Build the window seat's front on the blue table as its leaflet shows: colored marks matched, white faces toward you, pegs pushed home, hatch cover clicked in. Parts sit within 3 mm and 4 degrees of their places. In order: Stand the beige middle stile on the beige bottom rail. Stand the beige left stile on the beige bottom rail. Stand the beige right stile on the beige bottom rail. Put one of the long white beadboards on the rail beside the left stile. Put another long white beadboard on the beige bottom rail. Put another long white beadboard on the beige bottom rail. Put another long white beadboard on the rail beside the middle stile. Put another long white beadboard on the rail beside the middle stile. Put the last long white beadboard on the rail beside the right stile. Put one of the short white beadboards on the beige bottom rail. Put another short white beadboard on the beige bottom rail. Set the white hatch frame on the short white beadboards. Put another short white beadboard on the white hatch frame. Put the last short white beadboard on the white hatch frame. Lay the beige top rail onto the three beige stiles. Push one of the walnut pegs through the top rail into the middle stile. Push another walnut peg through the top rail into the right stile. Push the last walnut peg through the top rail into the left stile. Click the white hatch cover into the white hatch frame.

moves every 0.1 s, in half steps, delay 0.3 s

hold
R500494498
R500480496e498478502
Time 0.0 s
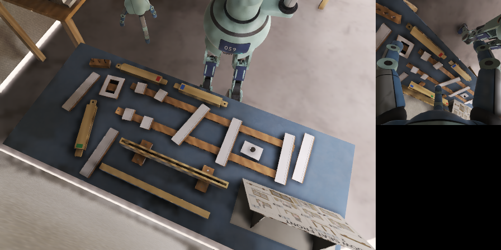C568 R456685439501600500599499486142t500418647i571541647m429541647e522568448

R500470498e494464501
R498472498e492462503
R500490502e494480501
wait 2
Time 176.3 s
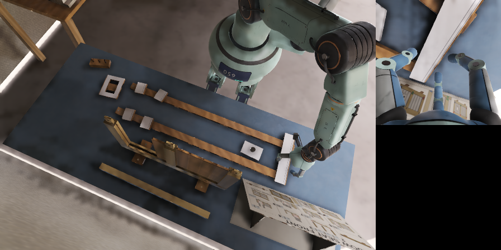C568 R616747308500600500594500466062t500444647i526515647m474515646e596608345

hold
hold
Rt500513500
Rt500511501
Rt500510501
Rt500509501
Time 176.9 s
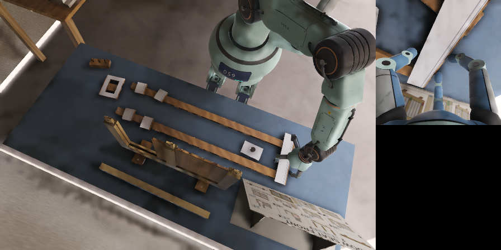C568 R616750308500600500594500466062t500445647i526515647m474515646e596610344

Rt500510500i500499500m500499501
Ri500498499m500498501
Ri500496499m500495501
Ri500493498m501493499
Ri500492498m501491498
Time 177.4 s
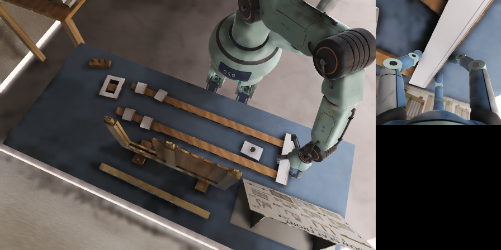C568 R616750308500600500594500466055t500456648i526517647m473517647e596610344

hold
hold
hold
R500482500
R500462500
R500458500
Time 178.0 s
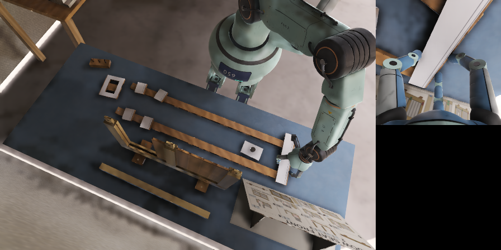C568 R616750308500600500594500466055t500455649i527515646m474515647e596610344

R500466500
R500482500
hold
hold
B499500500
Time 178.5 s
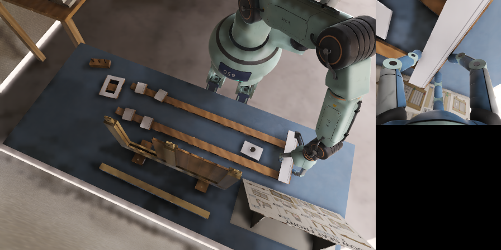C568 R616741308500600500594500466055t500455649i526515646m474515647e595604347

B490499500
B475498501
B462498501
B457497501
B461497500
B476498500
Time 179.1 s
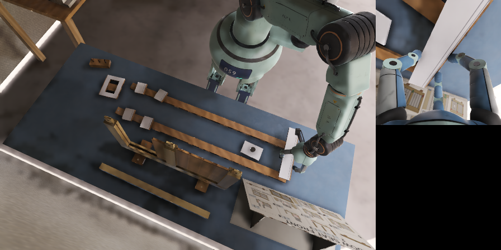C568 R618742314500600501594500466055t500455649i526515646m474515647e596603351

hold
hold
hold
R500500502
hold
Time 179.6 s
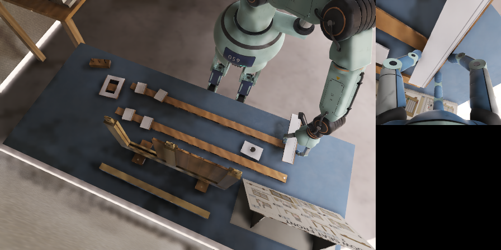C568 R623741329500600500594500466055t500455649i526515646m474515647e602603367

hold
hold
R476492502496496498500
R445482505490494495500
R415470508484500494500
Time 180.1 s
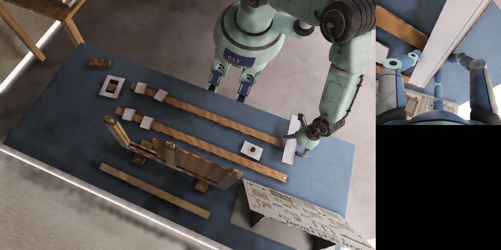C568 R623741328500600500594500466055t500455649i526515646m474515647e601603366

R390462511481506492500
R374458511477516490500
R370458513475526489500
R374458513473530491500
R374458509473528493500
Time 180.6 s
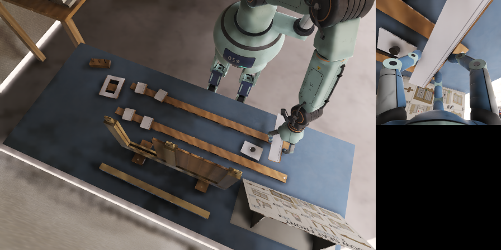C568 R602734329506599487593490465055t500454649i526515646m474515647e589593368

R370458509470520499500
R370458511467514505500
R372458513465506511500
R374458513464500517500
R370458513464498522500
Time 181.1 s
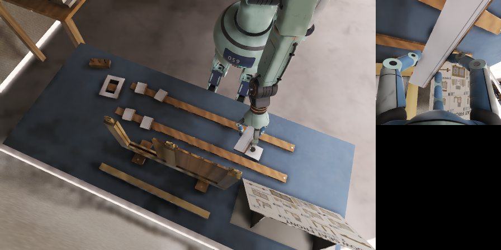C568 R567722331507591459582471450055t500454649i527515646m474515647e565581376

R370460511465498527500
R372460511465500531500
R376460512465502533500
R374462513464502535500
R374462511466502539500
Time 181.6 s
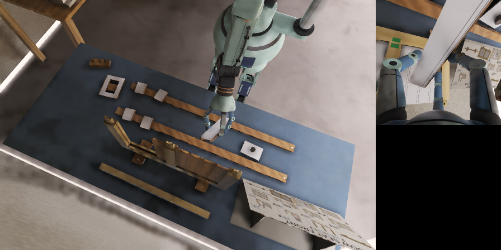C568 R532710334493572431587471461055t500454649i527515646m474515647e543578384

R374462511466504543500
R374462511463504547500
R374464509463504551500
R375464506465504553500
R392472477472504543500
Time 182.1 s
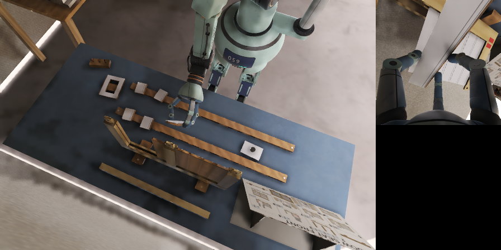C568 R496698336472538412594492466055t500454649i527515646m474515647e522586391

R411484445479504530500
R437506429488502515500
R455526431
R469534451
R481532472
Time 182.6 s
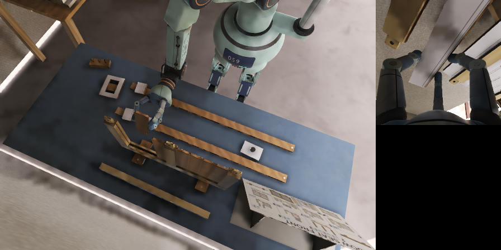C568 R466690329462501407591518463055t500454649i527515646m474515647e506602394

R491520487
R499508494
hold
hold
hold
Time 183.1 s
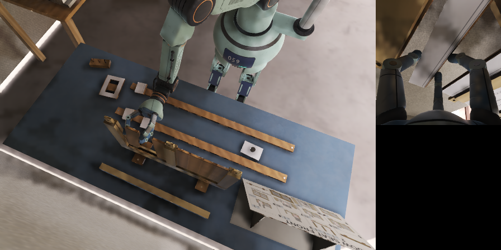C568 R460696320462500408591518463055t500454649i527515646m474515647e504612389

hold
R504514504498504502500
R507526507494508501500
R506528505
R500518502
R496514502
